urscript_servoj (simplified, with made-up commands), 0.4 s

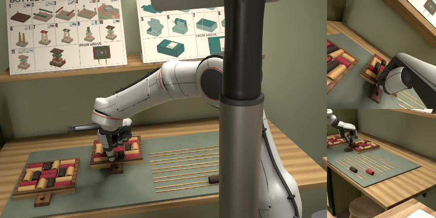R joints -33 13 104 -66 42 69, 661 269 59, 18 -2 -98, 97 -15 18, 0, tips 21 56 177, 23 75 178, 9 62 106, -14 57 94, -31 56 85. Torso joints 425. Base. Camera -401 340 629, 90 -23 -36, -27 -96 -6
servoj([-0.5724, 0.2354, 1.8214, -1.1463, 0.7350, 1.2035])
rq_move(255)
set_thumb([0.021, 0.056, 0.177])
set_index([0.023, 0.075, 0.178])
set_middle([0.009, 0.062, 0.106])
set_ring([-0.014, 0.057, 0.094])
set_little([-0.031, 0.056, 0.085])
set_torso([0.425])
set_base([0.000, 0.000, 0.0000])

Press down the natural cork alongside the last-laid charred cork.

servoj([-0.5510, 0.2499, 1.7519, -1.0217, 0.7743, 1.0419])
rq_move(254)
set_thumb([0.021, 0.057, 0.175])
set_index([0.024, 0.075, 0.177])
set_ring([-0.014, 0.057, 0.093])
set_little([-0.030, 0.056, 0.084])
set_base([0.000, 0.000, 0.0001])
